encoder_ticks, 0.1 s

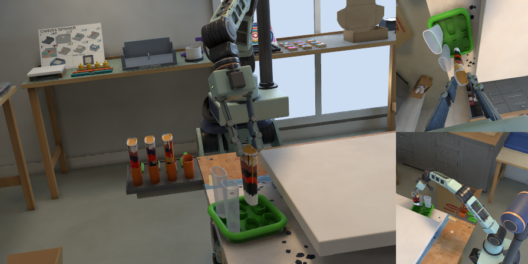R joints 6 43 -22 63 35 52 -42, 753 -168 227, 50 6 -87, -13 99 0, 30. Torso joints 247. Base. Camera 1758 -414 632, -94 13 -33, 17 98 -10
2118,2541,1801,2762,2449,2644,1568,30,247,0,0,2048

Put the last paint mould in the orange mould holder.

2122,2520,1792,2713,2430,2708,1598,27,247,0,0,2048
